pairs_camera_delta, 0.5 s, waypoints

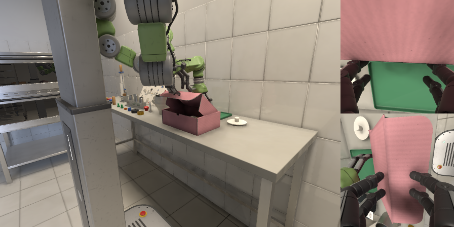R 50 -119 862, 33 82 46, -70 54 -46, 45, tips 18 -31 147, 18 31 147, -18 31 147, -18 -31 147. L 180 -30 1027, 11 97 22, -63 -11 77, 104, tips 19 60 146, 18 -60 147, -18 -60 147, -18 59 147. Base. Camera 315, -4 -97 -26

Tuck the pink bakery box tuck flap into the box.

R: position x=+11 y=+38 z=+18 rotation rx=+10.8 ry=+2.9 rz=-12.8 grip=+1 thumb thumb_x=+0 thumb_y=+0 thumb_z=+0 index index_x=+0 index_y=+0 index_z=+0 middle middle_x=+0 middle_y=+0 middle_z=+0 ring ring_x=+0 ring_y=+0 ring_z=+0 | L: position x=+1 y=+0 z=+0 grip=-1 thumb thumb_x=+0 thumb_y=-1 thumb_z=+1 index index_x=+0 index_y=+0 index_z=+0 middle middle_x=+0 middle_y=-1 middle_z=+0 ring ring_x=+0 ring_y=+0 ring_z=+0 | base forward=+0 left=+0 turn_left=+0.0
